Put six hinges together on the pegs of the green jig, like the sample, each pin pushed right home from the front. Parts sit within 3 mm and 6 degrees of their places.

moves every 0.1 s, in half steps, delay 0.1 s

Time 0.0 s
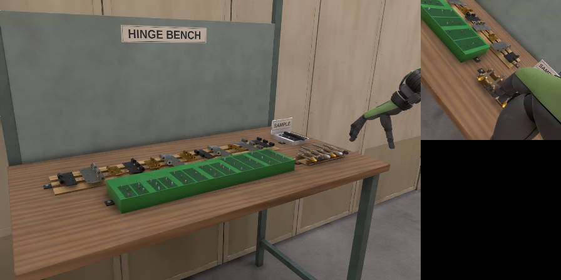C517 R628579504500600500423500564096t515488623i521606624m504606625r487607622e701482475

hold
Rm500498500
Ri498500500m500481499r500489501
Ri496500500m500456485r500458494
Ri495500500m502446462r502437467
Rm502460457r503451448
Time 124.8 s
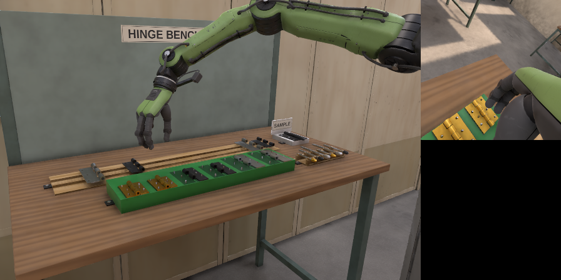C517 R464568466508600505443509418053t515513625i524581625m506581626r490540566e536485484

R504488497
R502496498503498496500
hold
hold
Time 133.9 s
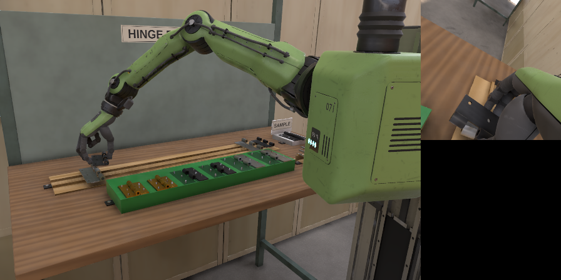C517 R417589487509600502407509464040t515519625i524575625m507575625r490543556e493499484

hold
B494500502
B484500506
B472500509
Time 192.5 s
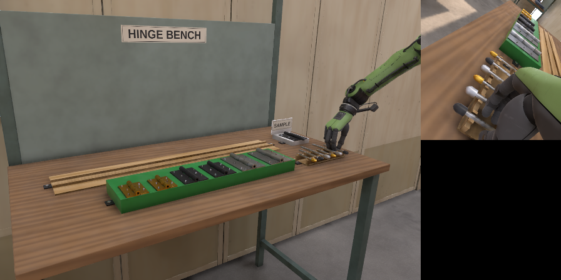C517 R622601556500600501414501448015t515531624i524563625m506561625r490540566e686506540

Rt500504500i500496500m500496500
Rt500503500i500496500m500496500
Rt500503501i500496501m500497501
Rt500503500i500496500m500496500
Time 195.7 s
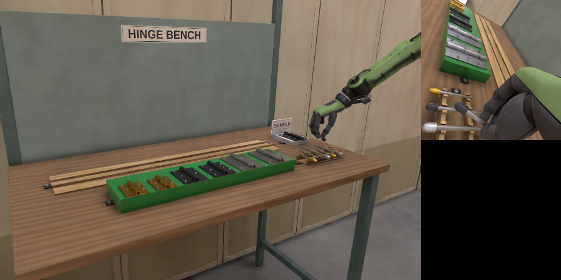C517 R602587549484599500401484500002t515537624i524555625m506554625r490543556e688497538

R494504483501520508500
R498504488501514506500
hold
R500500498500502500500
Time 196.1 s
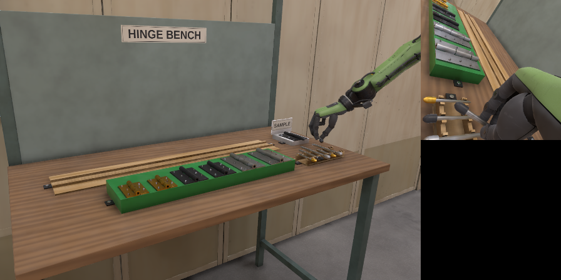C517 R601588547480598502402480510002t515537624i524555625m506554625r490543556e690498538

hold
hold
B501500503
Rt500509497 B503500512
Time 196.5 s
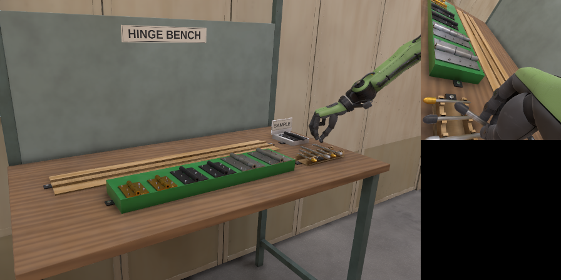C517 R601588547480598502402480510002t515537624i524555625m506554625r490543556e689498538

B505500525
B508500537
R496500497 B511500548
B513501558
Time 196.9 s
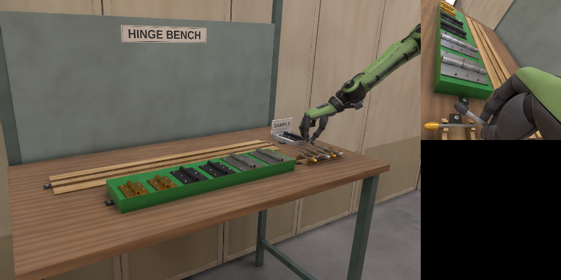C517 R584588537480598500402480499002t515537624i524555625m506554625r490543556e673498538

B514501565
B515501570
R500498498 B516501573
R500498498 B516501576
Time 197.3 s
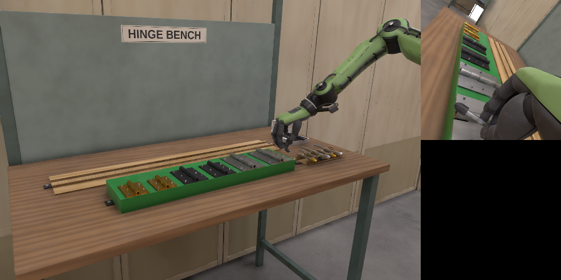C517 R554588513481598496404480479002t515537624i524555625m506554625r490543556e641498532

B516501576
B515501572
B513501566
B511501558
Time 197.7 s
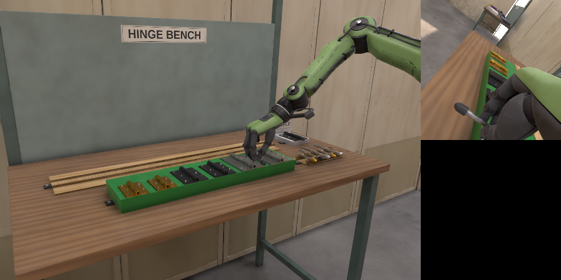C517 R529588482482598492411481459002t515537624i524555625m506554625r490543556e610498519

B509501548
B507501536
B504500524
R502500502
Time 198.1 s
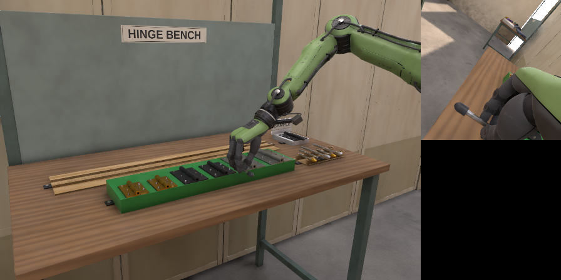C517 R520588465483598490416481450002t515537624i524555625m506554625r490543556e596498511

R503500504
hold
R500498500
hold
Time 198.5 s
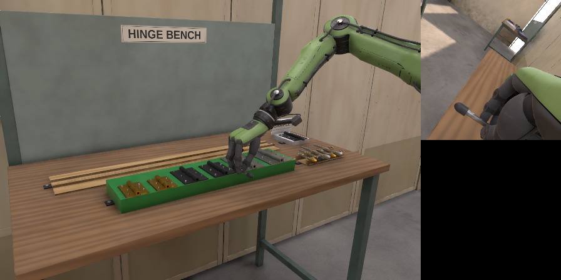C517 R520588465483598490416480450002t515537624i524555625m506554625r490543556e596498511

hold
hold
hold
R500508502503500496500
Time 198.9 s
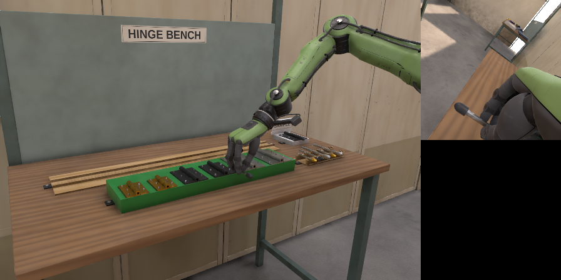C517 R520588464483598490416480450002t515537624i524555625m506554625r490543556e595498510

R500516502505500491500
R500520500508500489500
R498520500508500489500
R500518500506498489500
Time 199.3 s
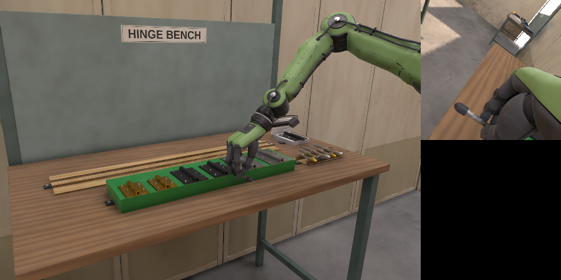C517 R520592465490599494415488449002t515537624i524555625m506554625r490543556e591496505

R500516500505498491500
R500514500505500493500
R500514498505500493500
R500512498505500495500
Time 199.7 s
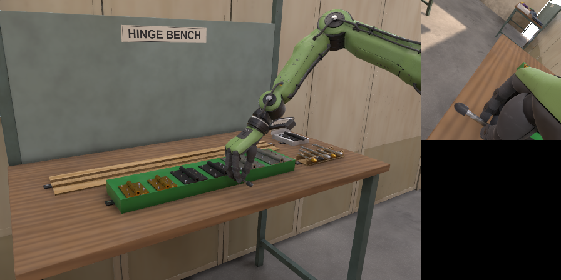C517 R520595465496600498415496448002t515537624i524555625m506554625r490543556e587495501

R500510498505500495500
hold
hold
hold
